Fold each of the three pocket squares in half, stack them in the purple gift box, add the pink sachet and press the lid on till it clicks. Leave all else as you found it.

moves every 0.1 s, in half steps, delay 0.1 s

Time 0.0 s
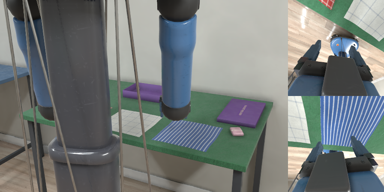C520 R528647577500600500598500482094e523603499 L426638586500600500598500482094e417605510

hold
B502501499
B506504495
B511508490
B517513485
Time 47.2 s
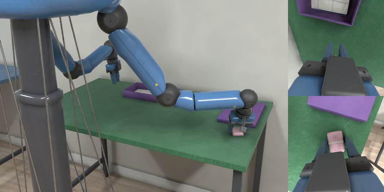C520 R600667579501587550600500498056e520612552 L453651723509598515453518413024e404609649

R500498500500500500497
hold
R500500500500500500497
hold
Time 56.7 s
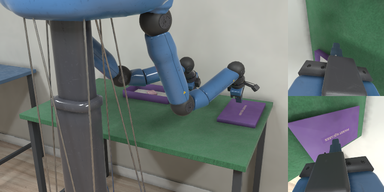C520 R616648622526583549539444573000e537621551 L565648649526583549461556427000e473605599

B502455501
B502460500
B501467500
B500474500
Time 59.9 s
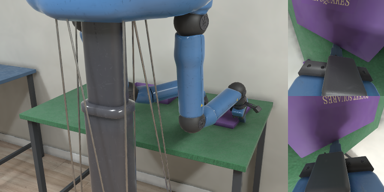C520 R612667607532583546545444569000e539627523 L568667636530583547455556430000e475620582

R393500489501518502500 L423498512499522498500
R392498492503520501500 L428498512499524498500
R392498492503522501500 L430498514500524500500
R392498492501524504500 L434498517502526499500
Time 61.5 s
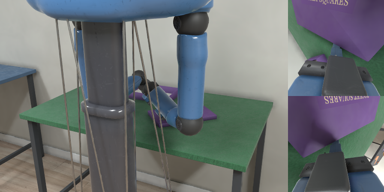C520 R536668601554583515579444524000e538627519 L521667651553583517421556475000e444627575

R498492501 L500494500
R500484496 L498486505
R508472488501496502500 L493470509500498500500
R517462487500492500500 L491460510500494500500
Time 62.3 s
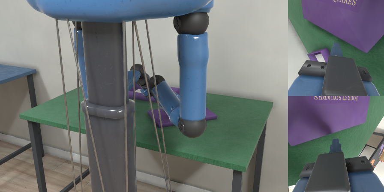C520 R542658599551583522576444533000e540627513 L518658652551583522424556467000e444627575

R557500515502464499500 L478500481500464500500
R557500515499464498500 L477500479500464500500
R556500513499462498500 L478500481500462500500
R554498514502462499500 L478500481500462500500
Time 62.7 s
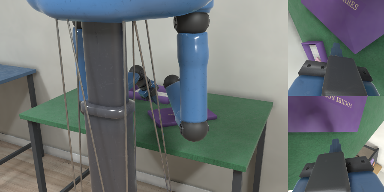C520 R554658602543583535565444552000e539626505 L513658648543583535436556448000e438627567

R555498515502464499500 L478500481500464500500
R556500517500464500500 L477500479500464500500
R550500524500462500500 L478500476500462500500
R541500534499462498500 L481502473500462500500
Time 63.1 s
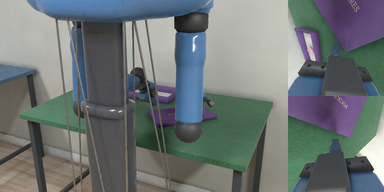C520 R567658606531583546548444568000e533625502 L508658643532583546453556432000e433626563

R532502546499462498500 L484502468500464500500
R525502555500464500500 L487502466499464498500
R522502558500464500500 L488504464497462499500
R521502561500462500500 L488504462498462501500
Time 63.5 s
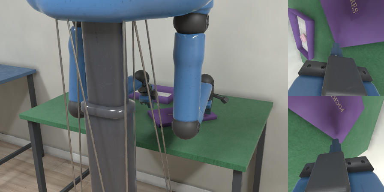C520 R574658615517583553526444579000e533627513 L504658637518582554475557422000e428626562

R521502561500462500500 L490502461500464500500
R521502561500464500500 L490502461500464500500
R521500561502464499500 L487502460498462501500
R519500557500464500500 L488502462498464501500
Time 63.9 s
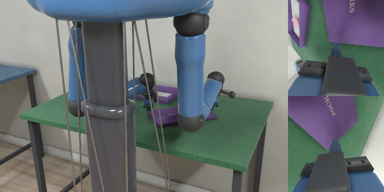C520 R579659629502583556503444583000e541627528 L502659628502583556498556417000e428626565

R518502553500466500500 L490502463500466500500
R516502547500470500500 L490504467500470500500
R513500534500478500500 L493502477498478501500
R508498521500486500500 L496500484498486501500
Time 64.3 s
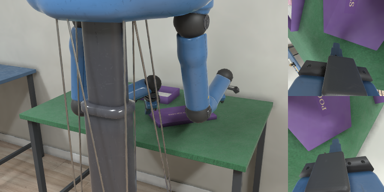C520 R583659641487583554481444581000e550624542 L499659620488583555519556420000e431626568

hold
R501498502 L499500496500498500500
hold
hold
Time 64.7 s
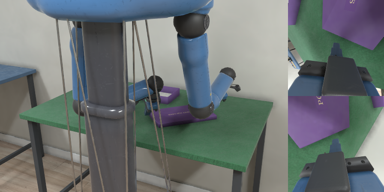C520 R584659644484583553476444580000e552622545 L499659618484583554524556421000e432627569

R499518498 L508516505
R499534496502500499500 L516530509500502500500
R496536495 L515534507
R492530495 L512530504
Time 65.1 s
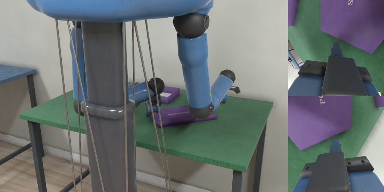C520 R584663644484583554476444579000e552623544 L500663619484583554524556421000e433627569

R489518498 L511518502
R490506497 L508504503
R491492499500502500500 L503490507499502498500
R491480504498502501500 L499478515499504498500
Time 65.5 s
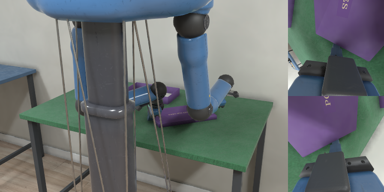C520 R583667643484583554476444579000e550623543 L502667619484583554524556421000e435627569

R487464511498504501500 L494462528499508498500
R484450519500508500500 L487450545499510498500
R478448527501512502500 L479446564502512499500
R474452533499514503500 L476450578502516499500
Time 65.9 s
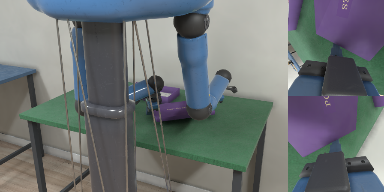C520 R581660646487583555479444580000e550623544 L500660625486584553520555419000e434627568

R471464537498516501500 L473462587502518499500
R469476537500518500500 L473474592501518497500
R466488541501518502500 L472488594501520497500
R465496543501518502500 L472494596502520499500
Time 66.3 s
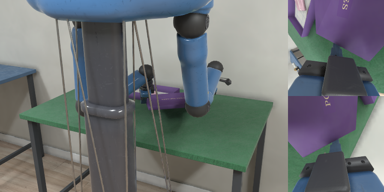C520 R576652653495583556490444582000e549622549 L493652644493584554510555417000e436627567

R464500541501518502500 L473496598502520499500
R462500542501518502500 L474498600504520499500
R461500543501518502500 L474498600504522499500
R461498543501518502500 L476496599501522497500
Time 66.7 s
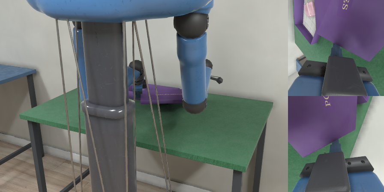C520 R570652663503583556502444583000e547620554 L486652665501583555498555417000e441627571

R459498543501518502500 L477496597501520497500
R458498546501518502500 L477496598502520499500
R457498544501518502500 L477496598502520499500
R455496545501520502500 L477496598502520499500
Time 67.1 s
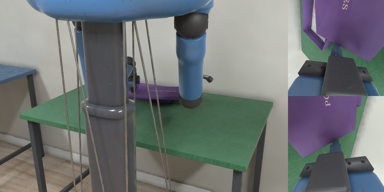C520 R562652672510583555514444582000e544617562 L480652686509583554486555418000e446626583

R455496545500520500500 L479498598502522499500
R453496546500518500500 L481498597499522498500
R452496548501518502500 L481496597499520498500
R452496548501518502500 L483496596502520499500
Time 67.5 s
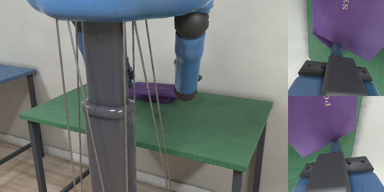C520 R554652682519583553526444579000e539612571 L475653708517583552474555421000e448622601

R454496543501518502500 L485496589502520499500
R458496537503516501500 L488496575499518498500
R470496528503510501500 L492496552499512498500
R479494519501506502500 L497496531502508499500
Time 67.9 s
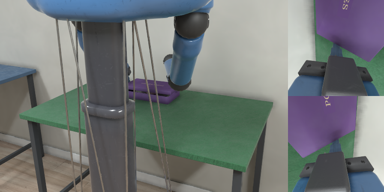C520 R545652691526583550536444574000e534604581 L470652728525583549463555425000e447613620

R488494509 L501498513
hold
hold
hold
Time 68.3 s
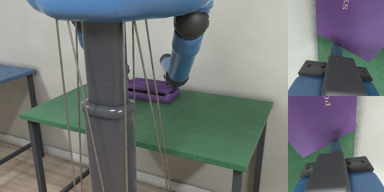C520 R543652693527583549539444573000e532601584 L469652733526583549461556427000e447610624

hold
R497498503500500500500 L504506499497502497500
R497502503497500499500 L506514500
R496502506497498497500 L504518500497500497500
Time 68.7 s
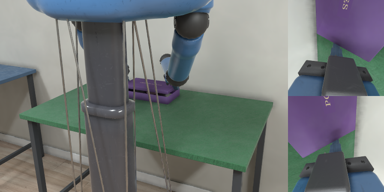C520 R543653693527583548539444574000e532601584 L469653733527583548461555426000e446609625

R497502503 L505518496497500497500
R504500499500500500500 L512510493497500497500
R511498494 L519502488
R505496492 L514498486
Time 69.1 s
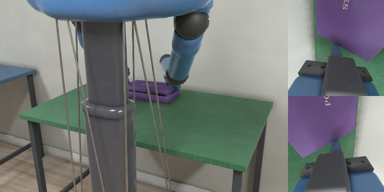C520 R544654693529584547538445575000e532600586 L470657733528584547462554425000e446609625

R496498491 L507498485
R491496493 L503500486
R489496493 L501500487
R490500497503498501500 L503500490502502499500
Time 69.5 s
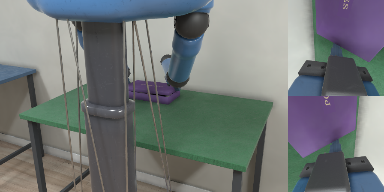C520 R544654691529584547538445575000e533602583 L470656730528584547463554425000e447610623

R494506500504498500500 L506502493504502499500
R494508502507500502500 L507502495504502499500
R494508502507500502500 L507502495506502500500
R494510502509498501500 L507504495506502500500
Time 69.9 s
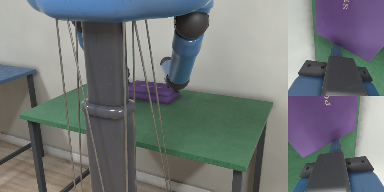C520 R544656690529582549538443573000e533604582 L470657730528582550462557427000e446612621

R494512500509498501500 L507506495506502498500
R494510502 L507508495
R494510502 L507512495
hold
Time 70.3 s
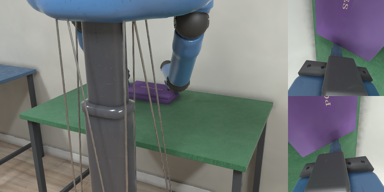C520 R544659690529580552537440571000e533606579 L470658730528580553462559429000e446613619

hold
hold
hold
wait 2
R500496500 L500496500
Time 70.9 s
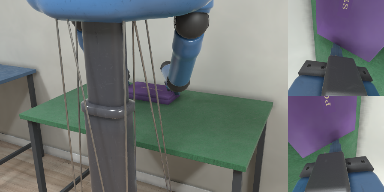C520 R544659690529580552537440571000e533606579 L470659730528580553462559429000e446613619

R506488498 L496490501
R507470497499500503500 L494472502498500501500
R499458498496500501500 L500456500497500503500
R476468511491500505500 L525468486491500505500
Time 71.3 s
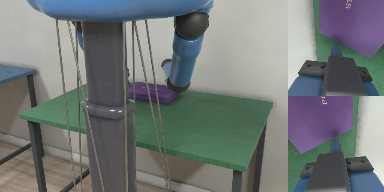C520 R545655689528581552538441571000e533606579 L469655730528581552462559428000e446613620

R454490524484502508500 L546492474484500508500
R452508527484502508500 L548512475484500508500
R463522520488500507500 L537524484487502505500
R482526509493500503500 L520526490493502503500
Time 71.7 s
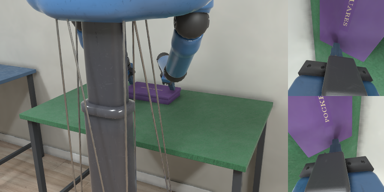C520 R536654694524587543541451577000e530597588 L478654725523587543459549423000e450611622

R494518500 L507520495
R497518497 L500518496
R497520499 L501520497
hold
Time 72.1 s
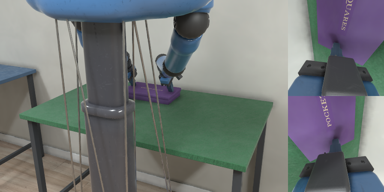C520 R535656695524587543541451577000e529592592 L480656725523588543458548423000e451610622

L501520497
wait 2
R497506499 L501508497
R499492496497500503510 L500492496496500500510
R495468487499500503509 L494468489496500500509
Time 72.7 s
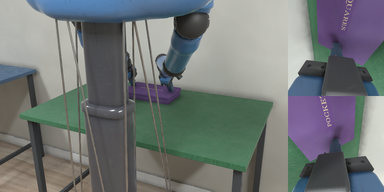C520 R535656695523588542541452577000e529592592 L480656725523588542458548423000e451611622

R495444474500500500532 L482444481500500500532
R490436452 L465436464
R487438432500500500540 L452438452500500500540
R484448418500500500540 L443446445498500501540
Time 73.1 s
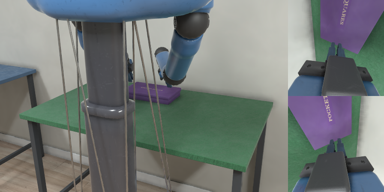C520 R533645687523588542542453578019e529600585 L474645719523588541458547422012e450613619

R485456414500500500540 L437456441500500500540
R486462418500500500540 L440462444500500500540
R488466428498500501539 L447466450498500501540
R491476448 L462474463498500501531
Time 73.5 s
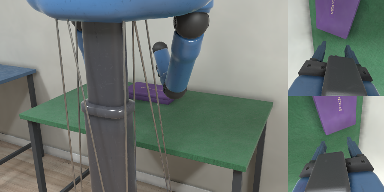C520 R530635669522588542542452577077e529611572 L461635707522588541458547422070e444618611

R494484468 L476486477
R499494485499500498500 L490494491
hold
hold
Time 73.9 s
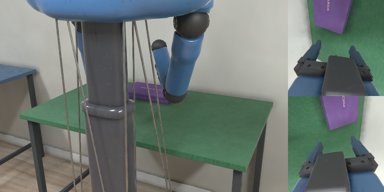C520 R529632663523588542541453578094e528614567 L457632702522588541458547422094e442619609

hold
hold
hold
hold
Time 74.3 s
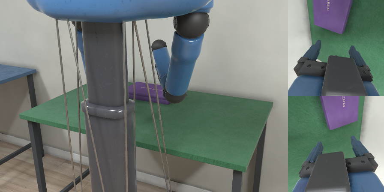C520 R529632663523588542541453578094e528614567 L457632703522589541458546422094e442619609

hold
hold
hold
hold
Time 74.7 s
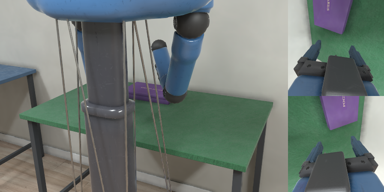C520 R529632663523588542541453578094e528614567 L457632703522589541458546422094e442619609

hold
hold
hold
hold
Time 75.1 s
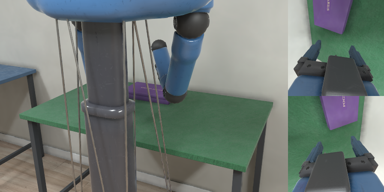C520 R529632663523588542541453578094e528614567 L457632703522589541458546422094e442619609

done
